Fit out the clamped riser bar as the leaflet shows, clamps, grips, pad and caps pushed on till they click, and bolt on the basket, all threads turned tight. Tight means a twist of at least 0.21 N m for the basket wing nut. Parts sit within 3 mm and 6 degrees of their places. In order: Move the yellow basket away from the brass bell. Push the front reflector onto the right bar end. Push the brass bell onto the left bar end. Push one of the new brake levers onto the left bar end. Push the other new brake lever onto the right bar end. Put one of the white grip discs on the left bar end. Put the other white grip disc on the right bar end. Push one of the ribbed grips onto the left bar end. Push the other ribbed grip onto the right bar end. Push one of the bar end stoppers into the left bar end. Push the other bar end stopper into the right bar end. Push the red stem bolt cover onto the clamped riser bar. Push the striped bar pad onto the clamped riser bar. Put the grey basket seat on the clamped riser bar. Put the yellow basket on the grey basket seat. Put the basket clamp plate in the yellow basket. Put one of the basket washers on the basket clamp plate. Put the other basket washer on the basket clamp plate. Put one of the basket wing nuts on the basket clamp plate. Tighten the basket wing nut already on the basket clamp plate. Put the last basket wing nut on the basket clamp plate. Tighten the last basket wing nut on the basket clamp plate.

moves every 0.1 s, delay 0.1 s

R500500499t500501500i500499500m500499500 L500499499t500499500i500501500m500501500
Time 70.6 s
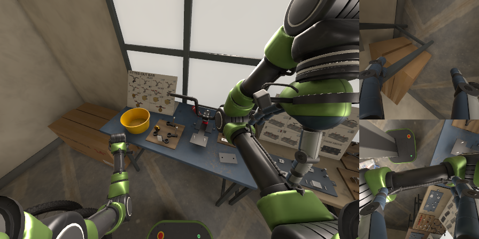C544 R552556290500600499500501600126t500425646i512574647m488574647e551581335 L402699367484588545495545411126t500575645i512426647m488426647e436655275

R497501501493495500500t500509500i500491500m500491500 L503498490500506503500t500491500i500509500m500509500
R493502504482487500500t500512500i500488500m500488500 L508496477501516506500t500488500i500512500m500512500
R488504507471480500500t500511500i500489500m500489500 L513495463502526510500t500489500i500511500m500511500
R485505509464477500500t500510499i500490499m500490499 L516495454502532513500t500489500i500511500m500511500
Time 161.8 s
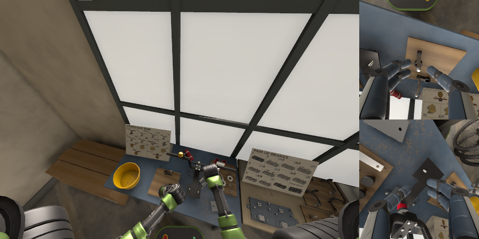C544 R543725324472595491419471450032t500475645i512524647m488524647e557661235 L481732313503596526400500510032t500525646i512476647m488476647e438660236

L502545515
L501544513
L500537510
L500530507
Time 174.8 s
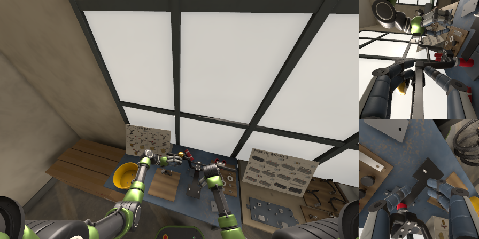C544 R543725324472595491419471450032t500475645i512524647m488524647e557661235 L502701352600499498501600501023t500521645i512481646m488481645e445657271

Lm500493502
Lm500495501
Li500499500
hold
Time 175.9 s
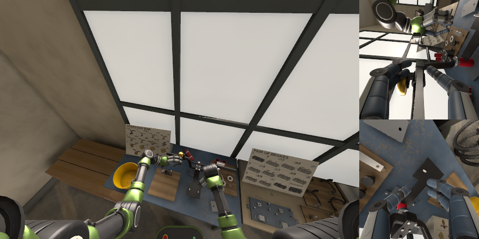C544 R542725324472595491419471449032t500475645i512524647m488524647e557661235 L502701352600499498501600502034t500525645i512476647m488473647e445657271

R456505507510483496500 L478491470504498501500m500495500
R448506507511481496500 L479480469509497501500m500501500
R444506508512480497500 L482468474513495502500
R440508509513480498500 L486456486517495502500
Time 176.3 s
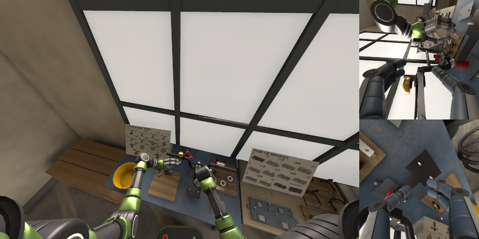C544 R531727326477597495427479435032t500475645i512524647m488524647e558661235 L496699345600500499500600505054t500535645i512466647m488463647e444659261

R437509511513480498500 L491447500520496502500
R435510512512480499500 L497443516520498501500
R434511513511481499500 L504444531518502501500
R434511515510482500500 L510449540514505500500
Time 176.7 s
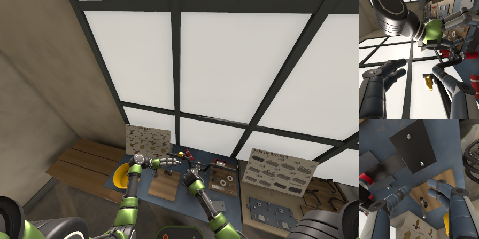C544 R513730330480598503442491419032t500475645i512524647m488524647e557661240 L492685344600502504497597523053t500536645i512466647m488465647e445661252

R435511517509484500500 L514457544510507500500
R439510519507487501500 L513469537506506499500
R447508521505491503500 L509481523
R460505518 L505490510
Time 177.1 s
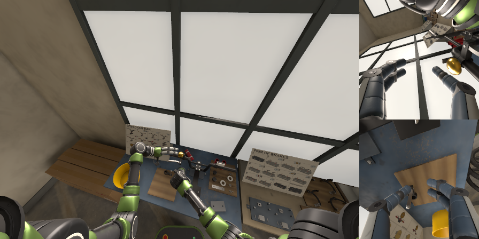C544 R494733335480597509457500410032t500475645i512524647m488524647e551660248 L495671356600502499499593536053t500536645i512466647m488465647e444659264

R476502512 L502495502501501500500
R489500505501499502500
R497500501
hold
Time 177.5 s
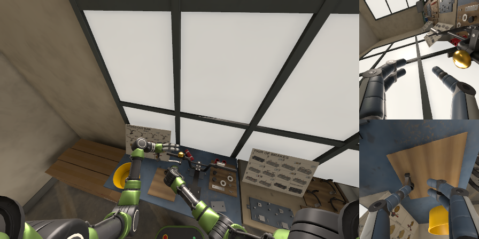C544 R484735339477597510461501408032t500475645i512524647m488524647e545659255 L497669358600502497500593537053t500536645i512466647m488465647e445658267

hold
hold
hold
R500512509
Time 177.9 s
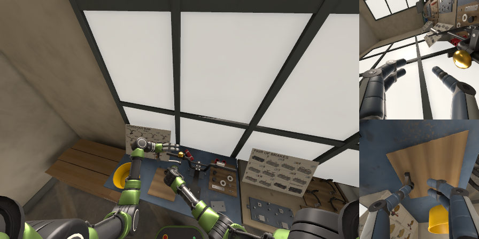C544 R483735340476597511461501408032t500475645i512524647m488524647e545659255 L496669358600502497500593537053t500536645i512466647m488465647e444658267

R500525519
R499538528499501500500
R498543530
R497540524
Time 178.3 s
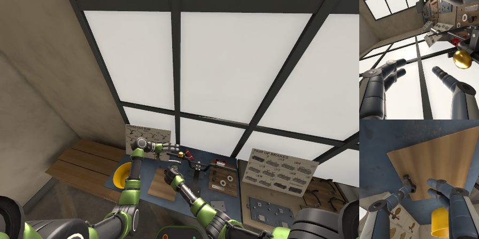C544 R483741345476597511461500408032t500475645i512524647m488524647e541658260 L496669359600502497500593537053t500536645i512466647m488465647e445658268

R496533515
R497521506
R499511501
hold
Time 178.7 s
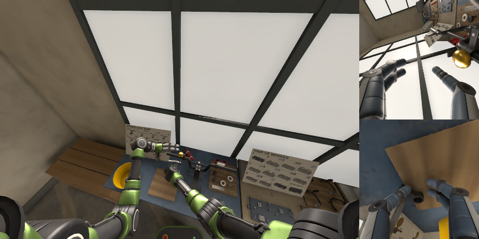C544 R482752350476597510460500408032t500475645i512524647m488524647e534654270 L497669358600502497500593537053t500536645i512466647m488465647e445658267

hold
hold
hold
R503488498
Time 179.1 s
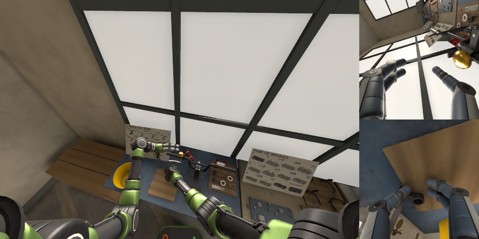C544 R482753351476597510460500408032t500475645i512524646m488524647e533653271 L496669358600502497500593537053t500536645i512466647m488465647e445658267

R506476495
R506464486
R506459477
R503459470501499500500
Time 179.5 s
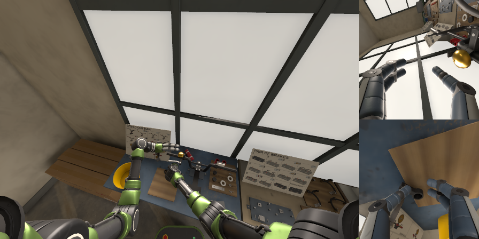C544 R483746349476597510460500408032t500475645i512524647m488524647e537655266 L497669358600502497500593537053t500536645i512466647m488465647e445658267

R502462468
R500473475
R500484485
hold
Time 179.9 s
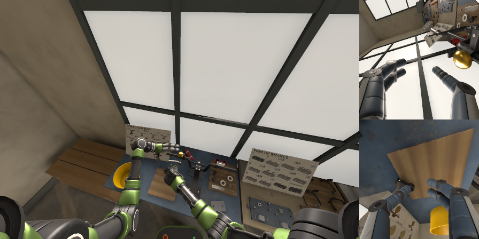C544 R483736341476597511461501408032t500475645i512524647m488524647e544659256 L496669358600502497500593537053t500536645i512466647m488465647e444658268

hold
hold
hold
hold
hold
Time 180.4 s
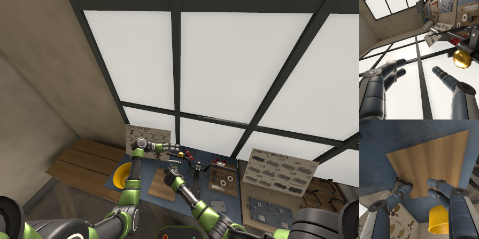C544 R483735340476597511461501408032t500475645i512524647m488524647e545659255 L496669358600502497500593537053t500536645i512466647m488465647e445658267

R500498499e501505500 Le500504502
Re501509499 Le500509502
Re502515498 Le500513503
Re502518498 L500498499e500517504
R501499499e503522497 Le500520504
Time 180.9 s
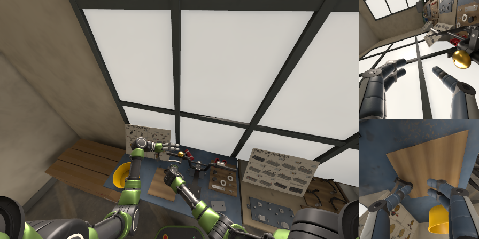C544 R483733340476597511461501408032t500475645i512524647m488524647e545659255 L496667358600502497500593537053t500536645i512466647m488465647e445658267

Re503525497 L501498499e500523505
Re503527497 Le500525506
Re502529498 Le500526507
Re502529499 Le500527508
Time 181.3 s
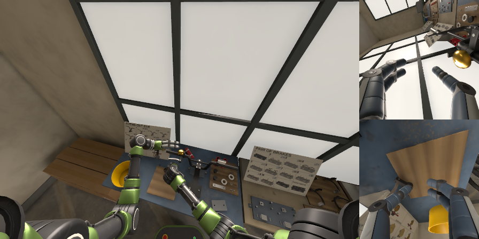C544 R483726340476597511461501408032t500475645i512524647m488524647e546660254 L496660358600502497499593537053t500536645i512466647m488465647e445657268

Re501530499 Le500527508
Re500530500 Le499527509
Re500529500 Le499526509
Re499527501 Le499525509
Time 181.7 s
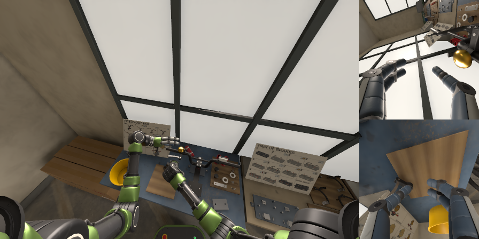C544 R483717340476597511461501408032t500475645i512524647m488524647e547660253 L497651359600502497499593537053t500536645i512466647m488465647e444657270

Re499525501 L500500499e499522509
R500500499e499521501 Le499519508
Re499518501 Le500516507
hold
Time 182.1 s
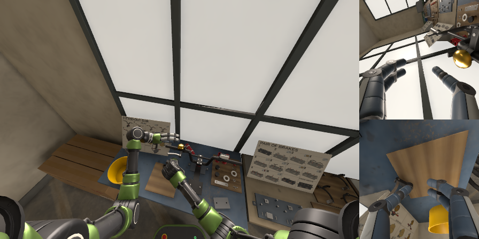C544 R483709340476597511461501408032t500475645i512524647m488524647e546660253 L496643359600502497499593537053t500536645i512466647m488465647e444656273

R501500499e499509501 Le500508504
hold
hold
hold
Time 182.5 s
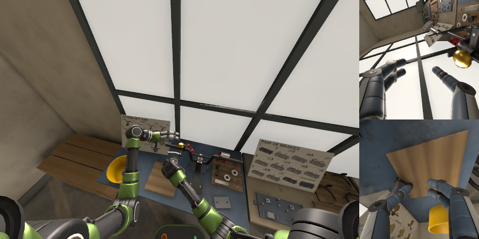C544 R483706340476597511461501408032t500475645i512524647m488524647e546660253 L496640359600502497500593537053t500536645i512466647m488465647e444656274

hold
R497505505501490494500t500499500i500501500
R493510510502481488500
R489514516503472482500
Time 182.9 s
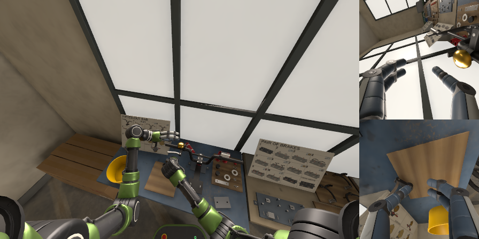C544 R483706341478597510465502407033t500475645i512524647m488524647e546660253 L496640359600502497500593537053t500536645i512466647m488465647e444656274

R488515519503469479500
R488515522503467478500
R489514523503467477500
R489514525502468477500
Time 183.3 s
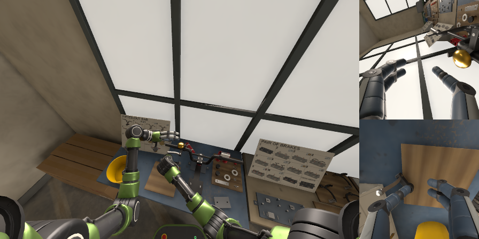C544 R480711347496600508497508400034t500474645i512525647m488524647e540658259 L496640359600502497500593537053t500536645i512466647m488465647e444656274

R490513526501470477500
R491513526499474478500
R492511524498478480500
R494507517498485486500
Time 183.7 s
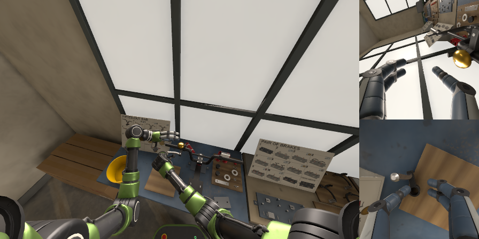C544 R477715355518598511530505405034t500474645i512525647m488524647e532654268 L496640359600502497500593537053t500536645i512466647m488465647e444656274

R497503509
hold
hold
hold
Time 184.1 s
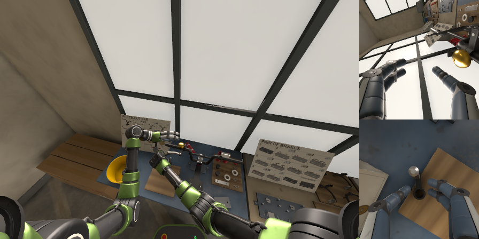C544 R476717358526596511539500408034t500474645i512525647m488524647e527651273 L496640358600502497500593537053t500536645i512466647m488465647e445656274

hold
R506508502 L501500499
R510515505
R510520505
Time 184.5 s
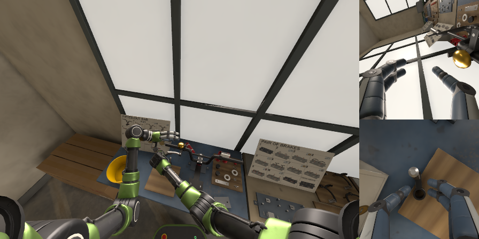C544 R477718358526596511540500408034t500474645i512525647m488524647e527651273 L496640358600502497500593537053t500536645i512466647m488465647e444656274

R507520503500500500500
R504514501
hold
hold
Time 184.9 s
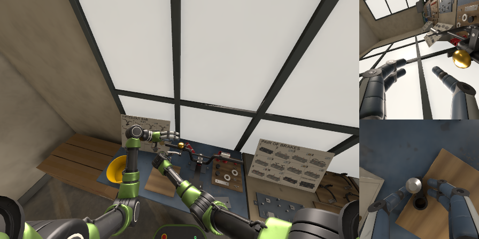C544 R479724360526596511539500408034t500474645i512525647m488524647e527650274 L496640358600502497500593537053t500536645i512466647m488465647e444656274

hold
Rm500501500
R501501499
Rt500504500i500496500m500496500
Rt500505500i500495500
Ri500495500
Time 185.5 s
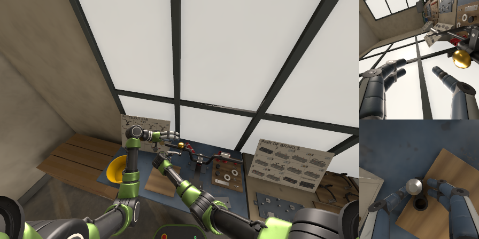C544 R479724360526596511540500408031t500476645i512524647m488524646e527650274 L496640359600502497500593537053t500536645i512466647m488465647e444656274

Rt500505500i500495500m500495500
Rt500505500i500495500
Ri500495500m500496500
Rt500505500i500495500m500496500
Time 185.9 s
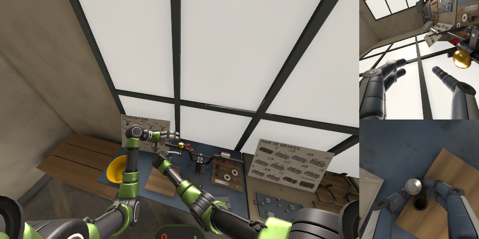C544 R479724360526596511540500408021t500482645i512518647m488521646e527650275 L496640359600502497500593537053t500536645i512466647m488465647e444656274

Rt500505500i500495500m500496500
Rt500505500i500495500m500496500
Rt500499500i500500499m500496500
Ri500500499m500496500
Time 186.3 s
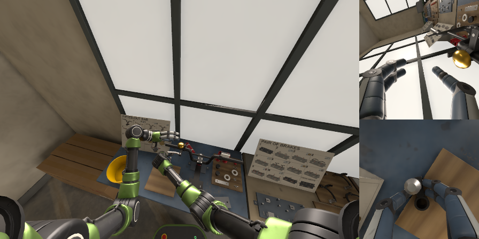C544 R479724360526596511540500408014t500485646i512515647m488518646e527650274 L496640359600502497500593537053t500536645i512466647m488465647e444656274

Rm500496500
Rm500496500
Rm500496500
Rm500495500
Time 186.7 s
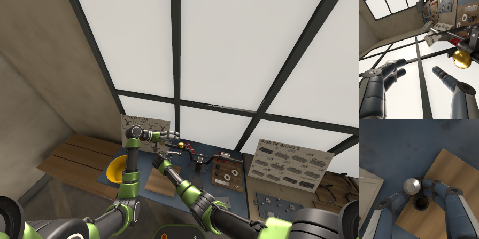C544 R479724360526596511540500408015t500483646i512515646m488516646e527650274 L496640359600502497500593537053t500536645i512466647m488465647e444656274

Rt500501500m500501500
Rt500507498i500496499m500496499
Rt500513495i500491497m500492497
Rt500516493i500488496m500488496
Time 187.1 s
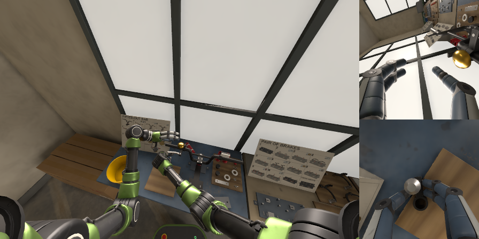C544 R479724360526596511540500408013t500485645i512514646m488515646e527650274 L496640359600502497500593537053t500536645i512466647m488465647e444656274

Ri500488495m500488495
Ri500487495m500487495
hold
hold
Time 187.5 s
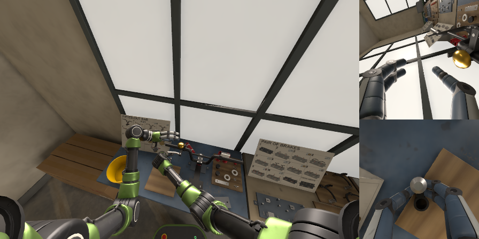C544 R479724360526596511540500408011t500487644i512514646m488514646e527650274 L496640359600502497500593537053t500536645i512466647m488465647e444656274

R502498497500506500500
R503496494499512499500
R503496491498518499500t500511495i500489496m500489496
R503496489498522499500t500508497i500491497m500491497
R503497488498525499500
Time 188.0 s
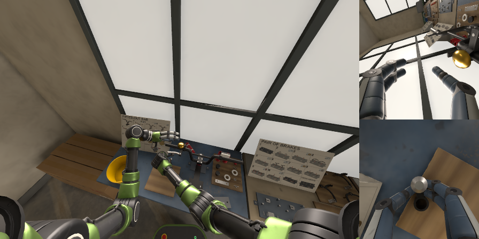C544 R480723358527596508531499405011t500486644i512514646m488514646e526650275 L496640358600502497500593537053t500536645i512466647m488465647e444656274

R504498488498526499500t500509497
R504498488498527499500
R504498487498527499500
R504498487499527499500
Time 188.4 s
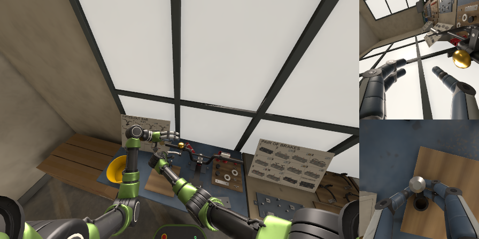C544 R480723355529596498505497400011t500486645i512514646m488514646e523647277 L497640358600502497500593537053t500536645i512466647m488465647e444656274

R503499486499527499500
R503499486500526500500
R503500486500526500500
R502501487500523500500
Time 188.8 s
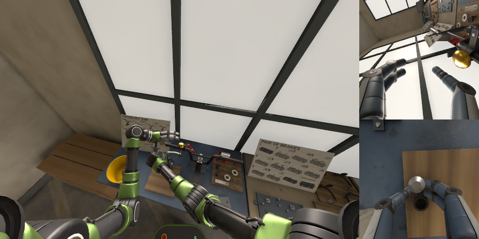C544 R481723351528595489477495403011t500486645i512514646m488514646e520645280 L497640358600502497500593537053t500536645i512466647m488465647e444656274

R502503489500520500500
R502503492500513500500
hold
hold
